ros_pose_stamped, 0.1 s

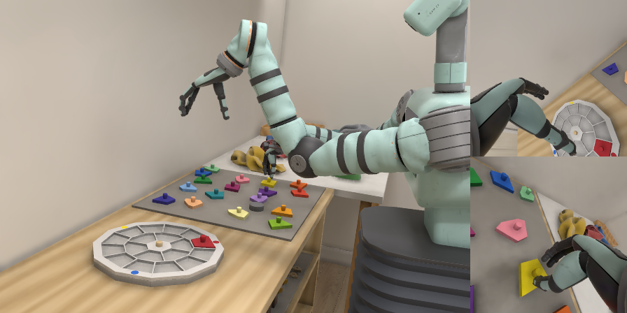R 479 -488 50, 0 -1 -100, 50 -86 0, 26, tips 13 20 105, 20 58 105, 5 59 106. L 575 52 327, 0 0 -100, -100 0 0, 81, tips 13 10 103, 18 -89 104, 3 -89 105. Base. Camera 278 1117 504, 19 -95 -24, -97 -22 8
right_pose: {position: {x: 0.4789, y: -0.4879, z: 0.0501}, orientation: {x: 0.965, y: 0.261, z: -0.002, w: 0.003}}
right_gripper: {position: 0.0260}
right_thumb: {thumb_x: 0.0126, thumb_y: 0.0197, thumb_z: 0.1047}
right_index: {index_x: 0.0200, index_y: 0.0581, index_z: 0.1054}
right_middle: {middle_x: 0.0050, middle_y: 0.0586, middle_z: 0.1058}
left_pose: {position: {x: 0.5749, y: 0.0523, z: 0.3269}, orientation: {x: -0.707, y: 0.707, z: 0.001, w: 0.000}}
left_gripper: {position: 0.0806}
left_thumb: {thumb_x: 0.0127, thumb_y: 0.0103, thumb_z: 0.1033}
left_index: {index_x: 0.0178, index_y: -0.0890, index_z: 0.1043}
left_middle: {middle_x: 0.0034, middle_y: -0.0895, middle_z: 0.1053}
base: {forward: 0.0000, left: 0.0000, turn_left: 0.000}

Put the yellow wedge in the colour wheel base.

right_pose: {position: {x: 0.4772, y: -0.4881, z: 0.0370}, orientation: {x: 0.965, y: 0.261, z: -0.002, w: 0.002}}
right_gripper: {position: 0.0144}
right_thumb: {thumb_x: 0.0126, thumb_y: 0.0255, thumb_z: 0.1047}
right_index: {index_x: 0.0200, index_y: 0.0533, index_z: 0.1054}
right_middle: {middle_x: 0.0050, middle_y: 0.0527, middle_z: 0.1058}
left_pose: {position: {x: 0.5748, y: 0.0521, z: 0.3268}, orientation: {x: -0.707, y: 0.707, z: 0.002, w: 0.000}}
